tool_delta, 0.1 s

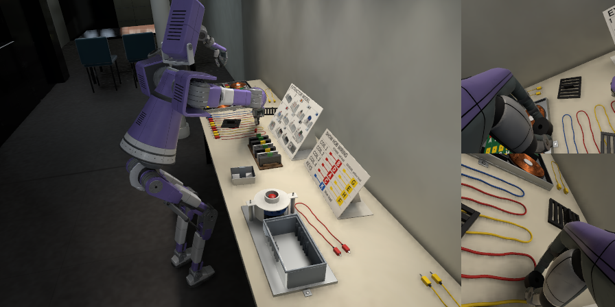R 115 850 1882, 1 100 0, 33 0 94, 11, tips 16 29 124, 15 65 125, 7 44 69, -10 40 62. L -86 515 2010, 1 100 0, -89 1 -46, 12, tips 16 -27 124, 16 -63 126, 7 -45 63, -10 -42 56. Base. Camera 883, -3 49 87, 100 6 0

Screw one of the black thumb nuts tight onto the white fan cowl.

R476478468500500494489t501515496i503484495m500500497r500500497 L500500500500500500488t502483495i502516495r500500500
